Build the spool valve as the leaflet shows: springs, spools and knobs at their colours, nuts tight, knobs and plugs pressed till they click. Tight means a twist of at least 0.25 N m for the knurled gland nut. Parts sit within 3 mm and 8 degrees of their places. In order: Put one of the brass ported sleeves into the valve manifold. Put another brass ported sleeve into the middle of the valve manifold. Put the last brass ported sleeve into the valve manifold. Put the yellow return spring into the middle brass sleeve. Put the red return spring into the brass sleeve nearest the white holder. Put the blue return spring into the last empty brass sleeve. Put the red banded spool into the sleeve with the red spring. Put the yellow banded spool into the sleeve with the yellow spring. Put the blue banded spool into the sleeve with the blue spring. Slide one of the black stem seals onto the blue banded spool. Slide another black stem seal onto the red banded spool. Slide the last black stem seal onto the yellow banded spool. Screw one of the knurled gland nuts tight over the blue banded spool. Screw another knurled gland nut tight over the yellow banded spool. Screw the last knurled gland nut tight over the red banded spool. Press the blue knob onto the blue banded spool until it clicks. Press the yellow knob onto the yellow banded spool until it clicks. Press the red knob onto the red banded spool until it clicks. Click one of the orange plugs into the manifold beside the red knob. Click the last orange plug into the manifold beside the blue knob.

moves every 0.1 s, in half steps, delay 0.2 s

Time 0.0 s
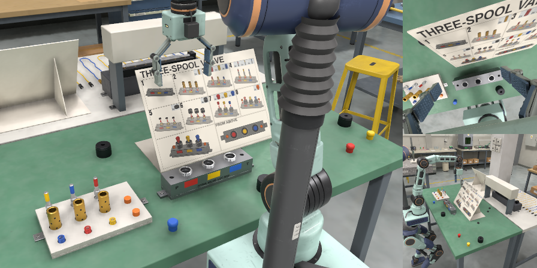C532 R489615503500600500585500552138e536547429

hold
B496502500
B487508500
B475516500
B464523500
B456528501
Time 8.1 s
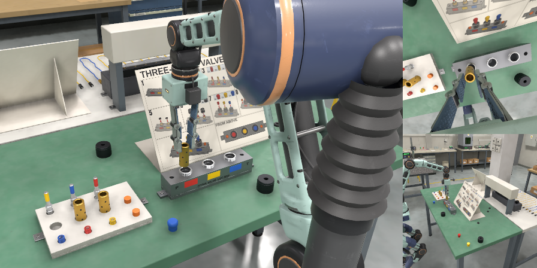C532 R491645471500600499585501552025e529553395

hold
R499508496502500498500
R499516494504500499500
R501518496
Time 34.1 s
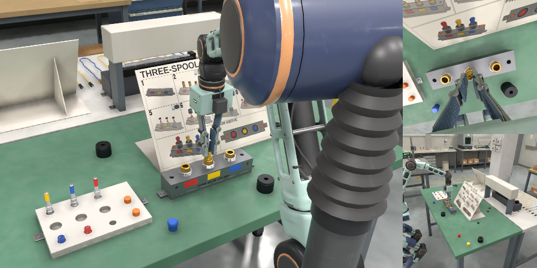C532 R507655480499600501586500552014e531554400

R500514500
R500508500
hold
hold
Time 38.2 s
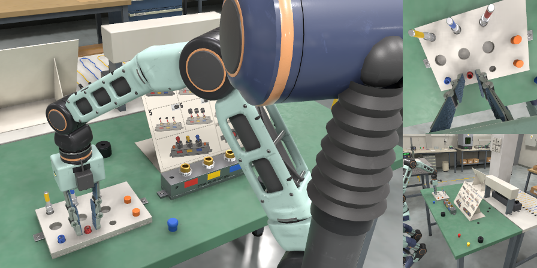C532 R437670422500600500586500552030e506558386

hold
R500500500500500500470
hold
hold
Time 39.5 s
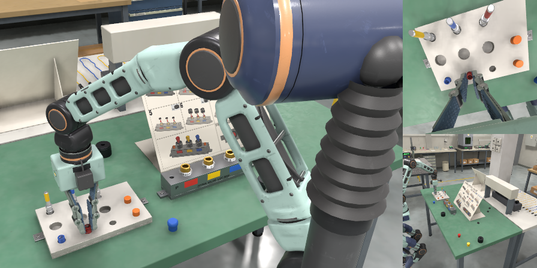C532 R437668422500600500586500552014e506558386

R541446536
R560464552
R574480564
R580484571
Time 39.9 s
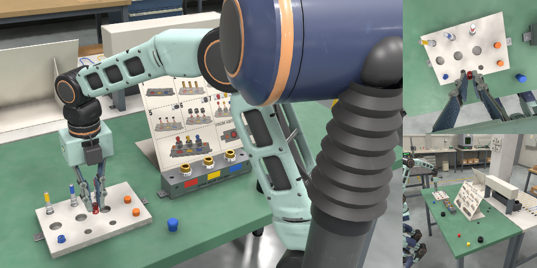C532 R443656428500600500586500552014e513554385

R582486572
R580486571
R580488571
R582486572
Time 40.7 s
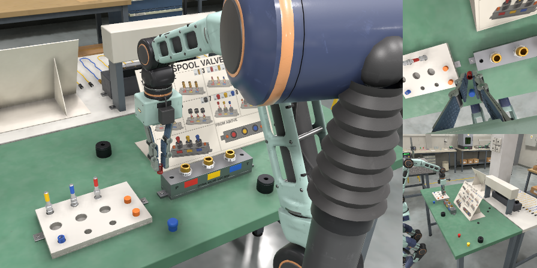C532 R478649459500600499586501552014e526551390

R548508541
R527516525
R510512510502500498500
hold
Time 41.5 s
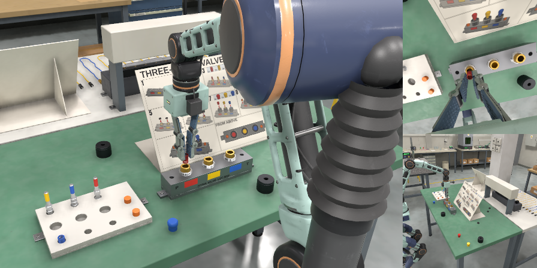C532 R492651470500600500586500552014e528553395

R500518502
R500516500
R500516500
R500516500
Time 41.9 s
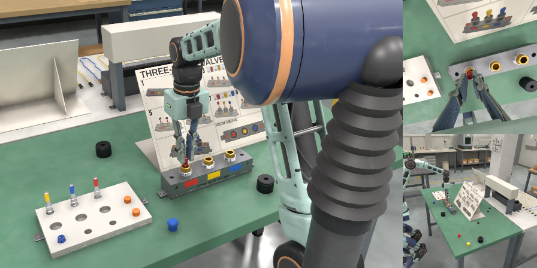C532 R491654471499600500586501552014e528553396

R500516500
R500514500
hold
hold
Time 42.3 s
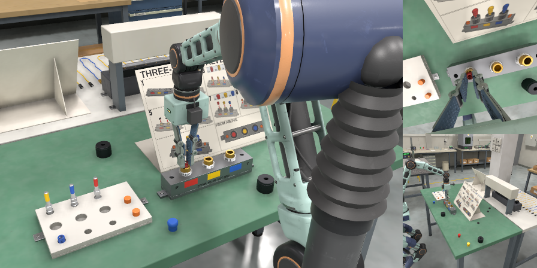C532 R492658471499600500586501552014e528554397

hold
R500500500500500500511
hold
hold
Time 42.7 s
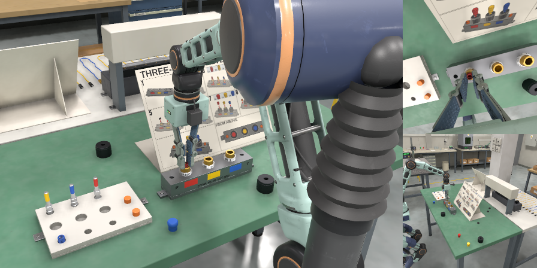C532 R492658471499600500586501552015e527554397

hold
hold
hold
R498484500
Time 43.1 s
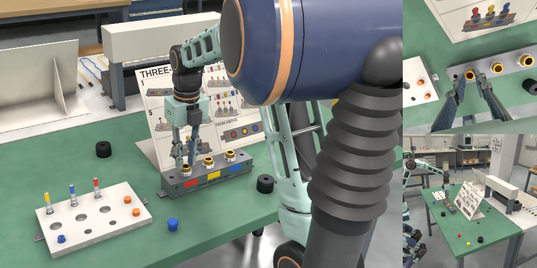C532 R492658471499600500586501552025e527554397

R491470494
R476468478
R457478464
R438494449
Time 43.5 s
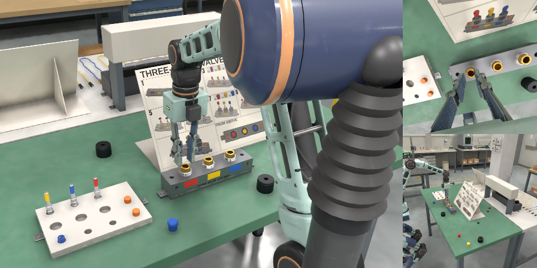C532 R489653469499600500586501552025e528553395

R426506438500500500505
R421512433
R419514433
R421514433
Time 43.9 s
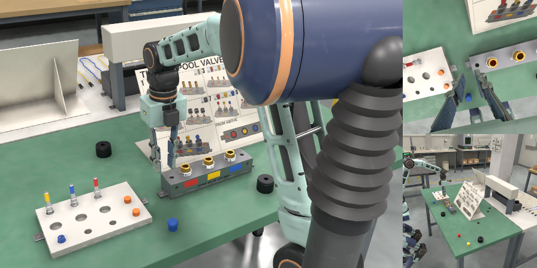C532 R476653458499600500586500552030e526552391

R419514433e467506484
R419514433
R419514433
R419514433
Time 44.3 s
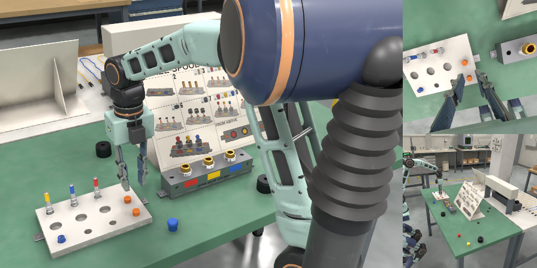C532 R459656443500600500586500552030e520553388

R417514432
R419514433
R420514435
R428516439
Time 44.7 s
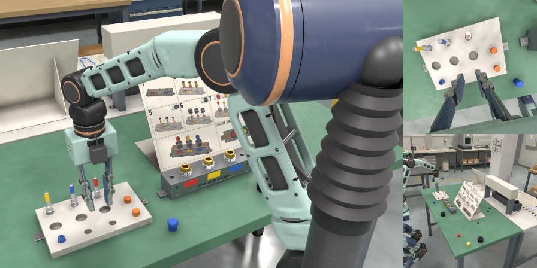C532 R441659429500600501586500552030e512555386

R436520447
R457524464
R476524480
R490514492
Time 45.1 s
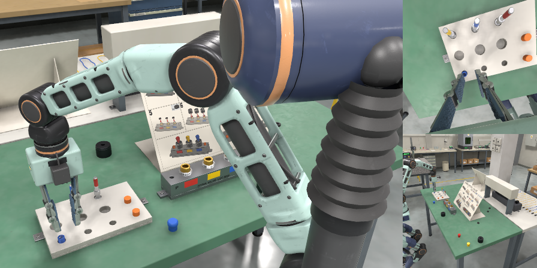C532 R426663416500600501586500552030e502560384

hold
hold
hold
R500510502
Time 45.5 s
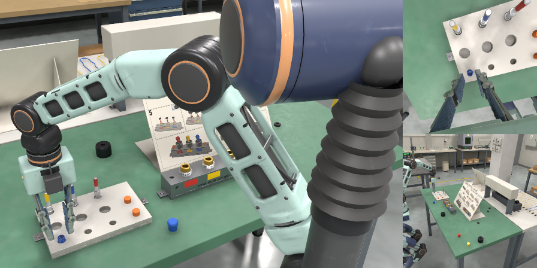C532 R424666414500600501586500552030e500561383

R500520502
R502522502
R502518502
R500512500
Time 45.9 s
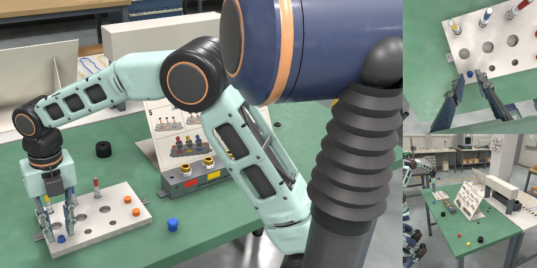C532 R424668415499600500586500552030e499562384

R500508500
hold
R500500500
R500500500500500500470
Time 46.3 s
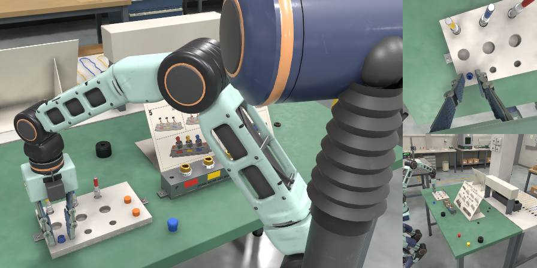C532 R424671415499600500586500552030e498563384

hold
hold
hold
hold
hold
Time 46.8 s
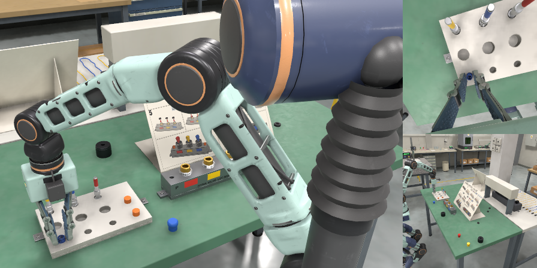C532 R424671415499600500586500552015e498563384

hold
hold
R500480500
R502460500
R511440507
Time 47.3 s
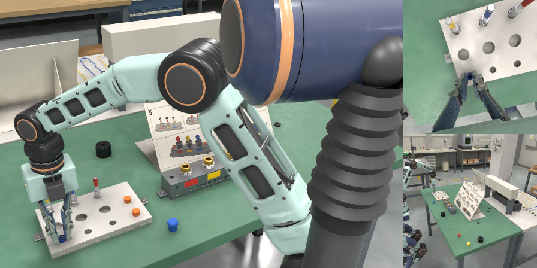C532 R424671415499600500586500552014e498563384

R521436515
R544448534
R568466552
R582482563
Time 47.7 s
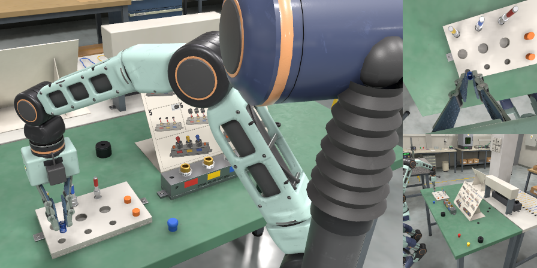C532 R426660416499600501586500552014e503559383

R588486567
R588488567
R588490567
R588490567
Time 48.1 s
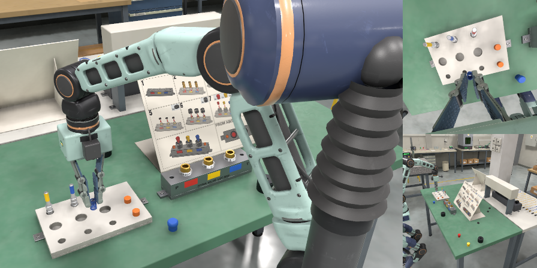C532 R445654431499600500586501552014e516553384

R588488567
R588488567
R590488567
R590488567
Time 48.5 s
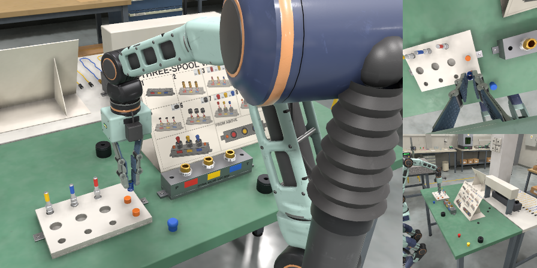C532 R462652444499600500586501552014e522551386

R588488567
R588490567
R590492567
R589494569
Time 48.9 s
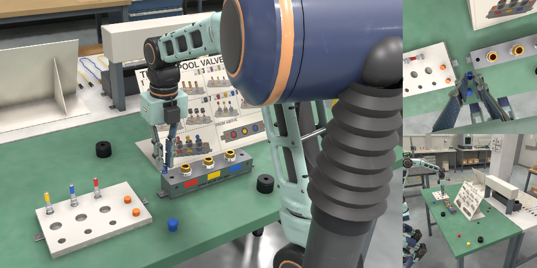C532 R481649458499600500586501552014e528551388

R588496567
R590498567
R590498567502500498500
R580504563
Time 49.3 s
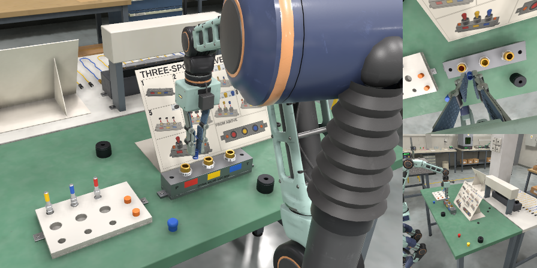C532 R501647473499600500586501552014e531552394

R573508557
R551516540
R528518521
R510512508
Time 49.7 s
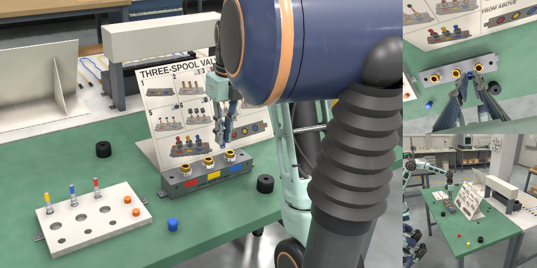C532 R519648487499600500586501552014e534555403

hold
hold
hold
hold
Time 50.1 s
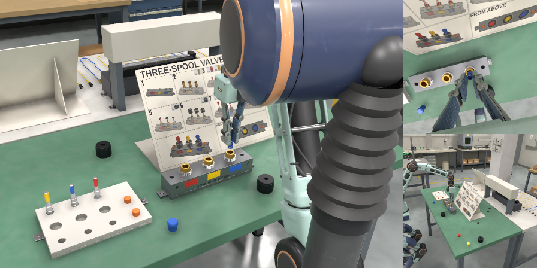C532 R522651490499600500586500552014e535557405

R500508498
R501518496502500498500
R501520496
R498516498
R500516500
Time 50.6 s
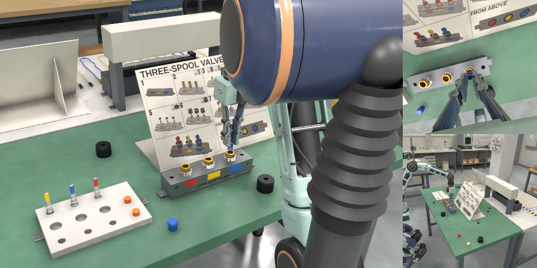C532 R522653489500600501586499552014e534556405

R500516502
R500516500
R500514500
R500508500
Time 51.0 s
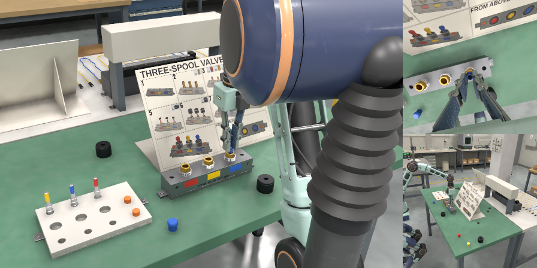C532 R522656489500600502586499552014e534557405

hold
hold
R500500500500500498511
hold
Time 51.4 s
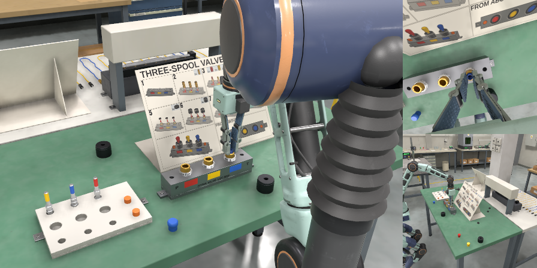C532 R522658489500600502586499552014e534557406

R500500500500500500500
hold
hold
hold
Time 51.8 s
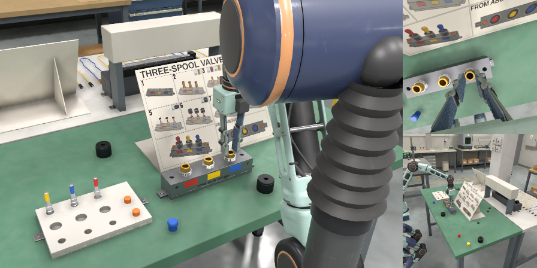C532 R522658489501600502586498552025e534557406

R496484499
R489468495
R466464486
R442470477
R417480467
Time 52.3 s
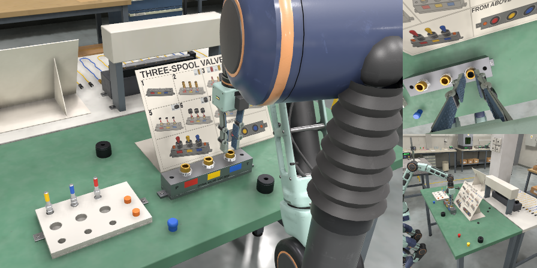C532 R521655489501600502586499552025e534556405

R404492460498500500503
R397498458
R397500458
R397498458500500502500
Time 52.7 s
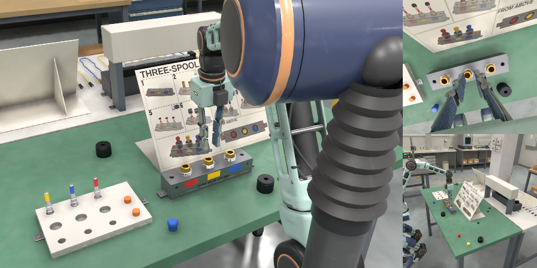C532 R505650482501600502586498552027e530555400

R399498459
R399500459
R397500458498500502500
R397498458
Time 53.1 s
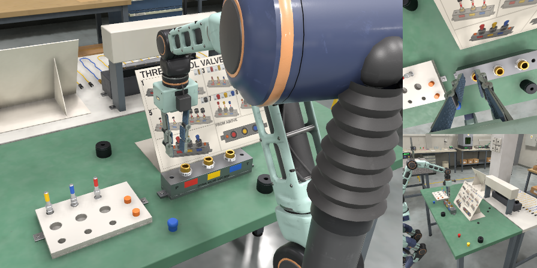C532 R483650473501600501586498552028e523555398

R399498459
R399498457
R399500459500500502500
R406504463
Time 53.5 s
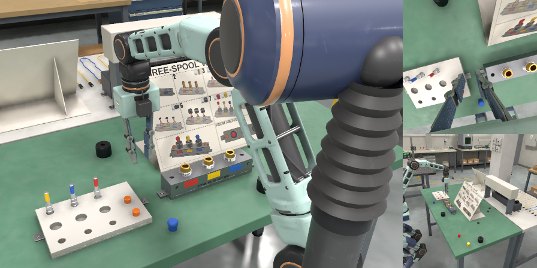C532 R460650464501600500586499552028e515559397

R415510467
R442516477e464520496
R466518486
R487510495
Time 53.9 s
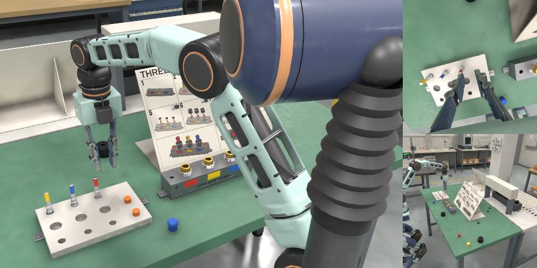C532 R440650455501600500586499551028e504564398

R498504500
hold
hold
R500518502
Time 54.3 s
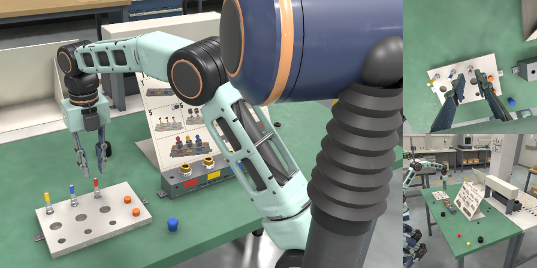C532 R435653453500600500586499551028e501566397

R502534502
R502538500
R500528500
R500518500
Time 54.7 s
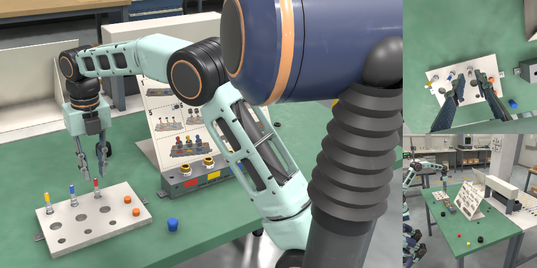C532 R436657454500600500586500552028e501566398

R500512500
hold
hold
R500500500500500500472
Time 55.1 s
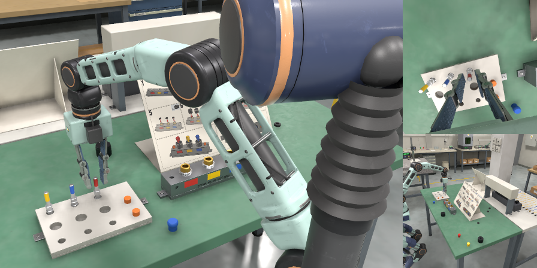C532 R436661454500600500586500552028e500567398

hold
R500502500
hold
hold
